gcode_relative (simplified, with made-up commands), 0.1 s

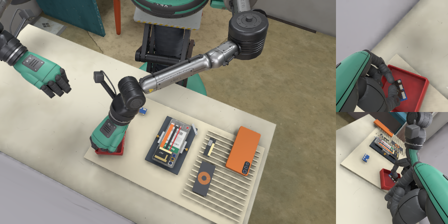R 535 -207 129, 5 19 -98, 27 94 20, 0, tips 21 44 80, 18 47 124, 6 44 74, -10 40 67, -23 39 60. L 634 -72 39, -10 -5 -99, -85 53 5, 0, tips 17 -36 106, 19 -55 108, 7 -45 62, -10 -43 56, -22 -42 51. Base. Camera 836 132 720, -43 -6 -90, -18 98 2

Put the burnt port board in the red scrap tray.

T2 G91 G1 X0.3 Y0.1 Z-8.4
